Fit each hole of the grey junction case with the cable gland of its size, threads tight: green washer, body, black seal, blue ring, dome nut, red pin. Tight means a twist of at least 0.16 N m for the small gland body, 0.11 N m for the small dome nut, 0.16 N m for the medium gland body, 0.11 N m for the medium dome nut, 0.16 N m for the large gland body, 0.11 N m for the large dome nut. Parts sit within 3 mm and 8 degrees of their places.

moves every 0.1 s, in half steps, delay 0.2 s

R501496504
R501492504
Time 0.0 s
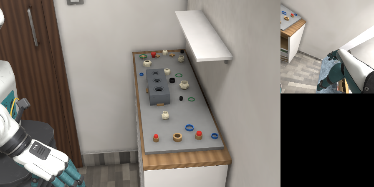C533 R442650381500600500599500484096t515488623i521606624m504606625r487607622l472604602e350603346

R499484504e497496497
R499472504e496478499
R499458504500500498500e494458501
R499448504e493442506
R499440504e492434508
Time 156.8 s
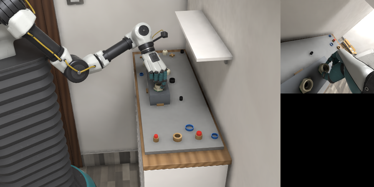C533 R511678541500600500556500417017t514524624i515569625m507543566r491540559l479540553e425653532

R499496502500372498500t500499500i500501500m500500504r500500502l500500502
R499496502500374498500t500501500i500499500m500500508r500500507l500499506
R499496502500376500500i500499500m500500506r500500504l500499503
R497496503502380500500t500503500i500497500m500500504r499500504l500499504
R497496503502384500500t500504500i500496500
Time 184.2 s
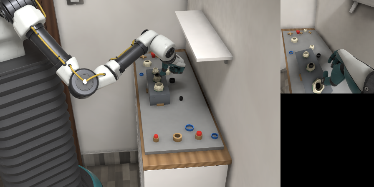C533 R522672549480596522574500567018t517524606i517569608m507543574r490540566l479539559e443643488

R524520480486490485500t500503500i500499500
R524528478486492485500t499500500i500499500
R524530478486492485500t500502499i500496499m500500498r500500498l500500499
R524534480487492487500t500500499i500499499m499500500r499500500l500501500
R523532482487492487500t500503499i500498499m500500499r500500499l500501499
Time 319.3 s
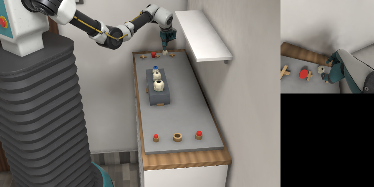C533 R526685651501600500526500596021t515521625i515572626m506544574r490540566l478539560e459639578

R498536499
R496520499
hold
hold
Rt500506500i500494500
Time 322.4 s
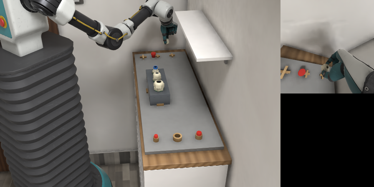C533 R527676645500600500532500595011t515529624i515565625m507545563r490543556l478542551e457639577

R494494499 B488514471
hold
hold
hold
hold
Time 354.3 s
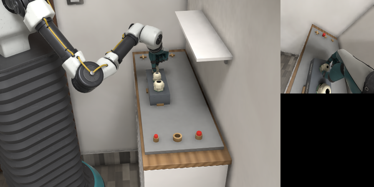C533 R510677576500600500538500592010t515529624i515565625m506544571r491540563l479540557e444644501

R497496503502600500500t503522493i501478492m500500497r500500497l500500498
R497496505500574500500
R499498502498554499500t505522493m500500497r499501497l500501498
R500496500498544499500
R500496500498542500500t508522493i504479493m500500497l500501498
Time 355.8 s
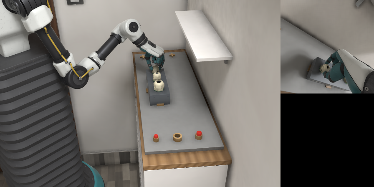C533 R510677576501600501599499490010t510529624i517564625m506545562r490543556l478542551e424662536

Rt507512497i500490497
Rt499500500i500499500
Rt500498500i500502500
Rt500496500i500504500
Rt503493500i500507500m500499503r500499502l500499501
Rt504494500i498507500m500499507r500496503l500500503
Rt504497500i498503500m500498507r500499505l500499504
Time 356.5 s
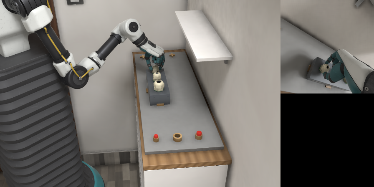C533 R510677576501600500599499490015t509526624i517567625m506545562r490543556l478542551e424662536

Rt503500500m500500506r500499504
Rm500500505r500501505l501497504
Rl501498503
R498484500r500500503l501499503
R498462500m500500501r500500502
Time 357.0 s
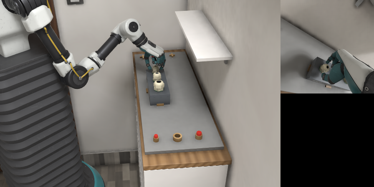C533 R509677576501600500599499489021t514521624i516572625m506543572r490541562l478540556e424662536

R499446513500494500500
R498444535500482500500r500499501l500500501
R497458556498472500500r500499501
R497478568498464500500
R499498574500462500500
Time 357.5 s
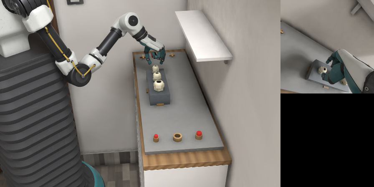C533 R510669578501600500600499494021t514521624i516572625m506543574r490541565l479539559e427660540

R499508574500460500500
R499510574500460500500
R498508572500460500500
R498508572501460498500
R499508574501460498500
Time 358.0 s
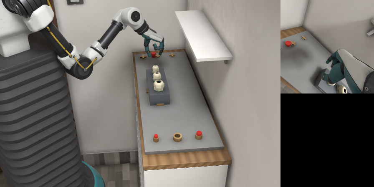C533 R510668595500600499597500525021t514521624i516572625m506543574r490540566l479539560e427658551

R499510574500460500500
R499508574500460500500
R498510572500460500500
R498508572502462500500
R497508575502460500500
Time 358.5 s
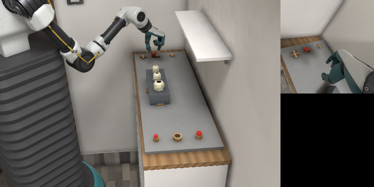C533 R510671613501600499583500556021t514521624i516572625m506543574r490540566l479539560e429654560

R496508573502460500500
R498510572500460500500
R498512572500462500500
R497520568500464498500
R497532560501468498500
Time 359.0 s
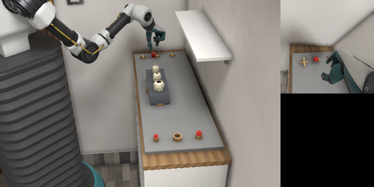C533 R510675631500600500560500580021t514521624i516572625m506543574r490540566l479539560e433648569

R498538544502476500500
R499538521
R497528505500496500500
R498514499
hold
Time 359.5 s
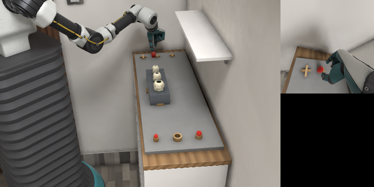C533 R510683643500600500540500592021t514521624i516572625m506543574r490540566l479539560e438641575

hold
hold
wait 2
R496494501
hold
hold
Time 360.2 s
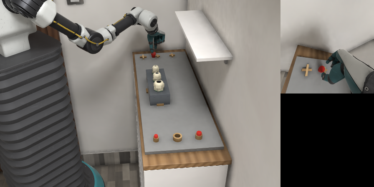C533 R510685643501600500539500592021t514521624i516572625m506543574r490540566l479539560e438641575

hold
R496510499
R494524499
R493534497
R496526499
R496516499
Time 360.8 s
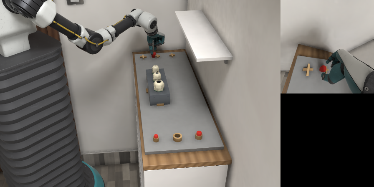C533 R510688643501600500539500592021t514521624i516572625m506543574r490540566l479539560e437641575

hold
hold
Rt501504501i500495500
hold
Rt501504500i500495500
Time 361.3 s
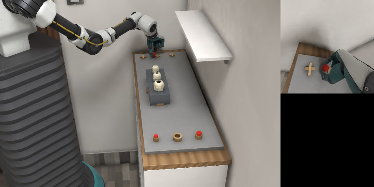C533 R510691643501600500540500592021t514521624i516572625m506543574r490540566l479539560e437642575

Rt500505500i499495500
Rt500505500i500495500
Rt500505500i500494500
Rt500502499i500497499
Rt501506498i501493498m500501499r500500499l500500499
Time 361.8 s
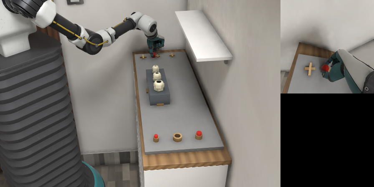C533 R510691643501600500539500592011t515528625i515565626m506543574r490540566l479539560e437642575

Rt501511497i502489497m500500497r500500497l501500497
Rt501512497i502489497
R498492500t501512497i502488497m500500497r500500497l501501497
R498480500m500500497r500500497l501501497
R498464500t501512497m500500497r500500497
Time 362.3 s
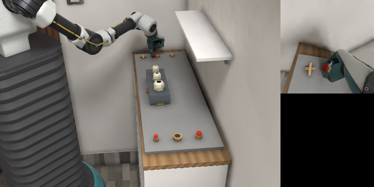C533 R510691643501600500539500592010t515528624i516563626m506543571r490540563l479539557e437642575

R496450501m500500497r500500497l500500498
R496444499
R496450501i501489496m500500497r500501497l500500498
R498462500
R498478500m500500497l500501498
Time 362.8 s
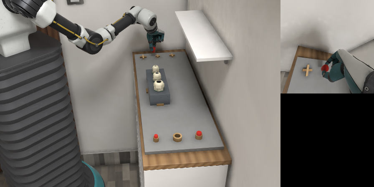C533 R510682643501600500540500592010t515528624i516563626m507544567r490540559l479540553e437642575

Ri501489497m500501498r499501499
hold
hold
Rt502512497m500501499r500502499l500501500 B500500496
B500500483
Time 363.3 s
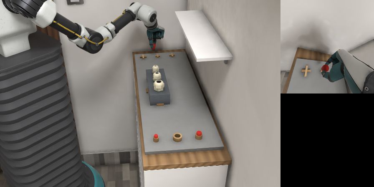C533 R510679643501600500539500592010t515528624i515563625m507544563r490541557l479541551e437641576

B501499465
B501499449
R498496499 B501499440
B501499435
B501498438
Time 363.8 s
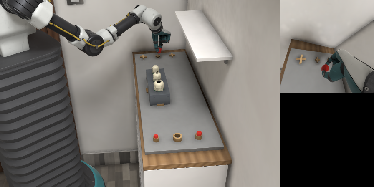C533 R518679627501600499549500587011t516528624i515563625m507545562r490543556l478542551e439641569

B501499448
B501499463
B500500482
hold
hold
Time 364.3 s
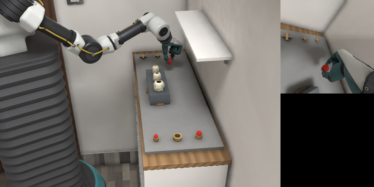C533 R528679597501600500564500576011t516528624i515563625m507545562r490543556l478542551e439641554

hold
hold
hold
R492486481500504500500
R484474458500508500500
R476460430500514500500
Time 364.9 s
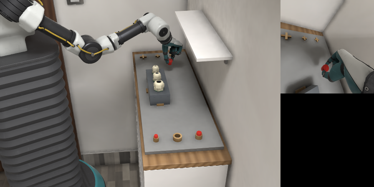C533 R528679597501600499565500576011t516528624i515563625m507545562r490543556l478542551e439641553

R472454412500518500500
R469450402500520500500
R468452397500522500500
R467460393498522500500
R467468391499522502500
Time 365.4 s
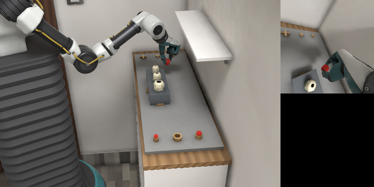C533 R523671581501600500573499568011t516528624i515563625m507545562r490543556l478542551e434649543

R466478389500522502500
R467488391500522502500
R469496400500520500500t500512497
R472502414498518500500
R478510439500512500500
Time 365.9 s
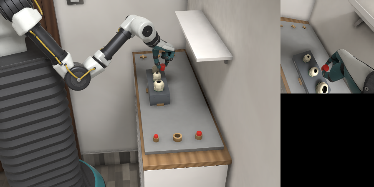C533 R515664555501600500584499554011t516528624i515563625m507545562r490543556l478542551e430655519

R486514464500508500500
R494510485
hold
hold
R499498502
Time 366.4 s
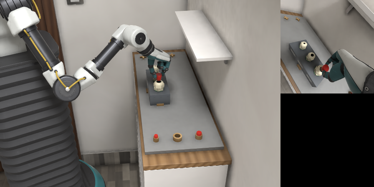C533 R511667541501600500589499545011t515529624i515564625m507545562r490543556l478542551e424654501

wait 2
R499500502
R499504504
R499508504
R497508503
R497508503
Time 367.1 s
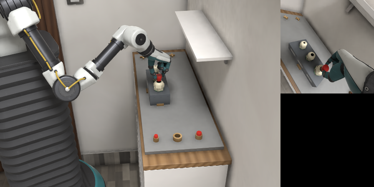C533 R511668541501600500589499545011t515529624i515564625m507545562r490543556l478542551e424654501

R499510502
R499510502
R498510500
R498510500
R498510500
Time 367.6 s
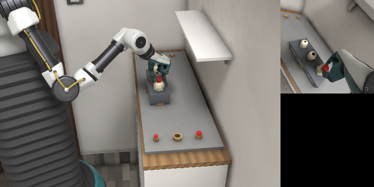C533 R511671541501600500589499545011t515529624i515564625m507545562r490543556l478542551e423655502

R498510500
hold
hold
R499496502
hold
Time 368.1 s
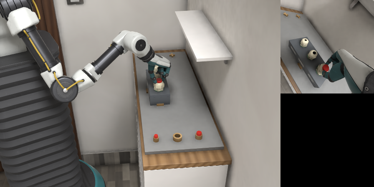C533 R511673541501600500589499545011t515529624i515564625m507545562r490543556l478542551e422656502

hold
R498498500t503512497
hold
hold
Rt501507498i501493498
